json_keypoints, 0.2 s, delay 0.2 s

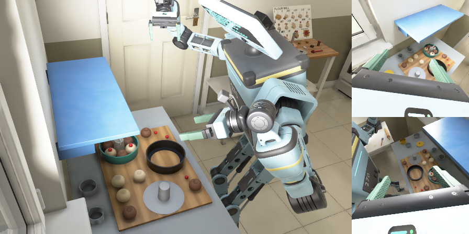R 420 -195 520, 3 82 -57, 100 -3 1, 110. L 419 405 490, 77 -43 -48, -55 -82 -15, 106. Base. Camera 611 1079 1052, -16 -78 -60, -99 16 6
{"right": {"points": [415.9, -293.3, 588.4, 354.7, -192.8, 519.3, 484.6, -196.7, 520.8]}, "left": {"points": [327.1, 456.4, 548.1, 384.2, 353.5, 480.8, 453.6, 457.0, 499.6]}, "base": [0.0, 0.0, 0.000]}

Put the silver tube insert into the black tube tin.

{"right": {"points": [415.9, -293.3, 588.7, 354.7, -192.7, 519.6, 484.6, -196.7, 521.2]}, "left": {"points": [341.8, 427.3, 452.1, 407.6, 335.1, 383.3, 461.3, 433.4, 395.2]}, "base": [-0.1, 0.0, 0.000]}
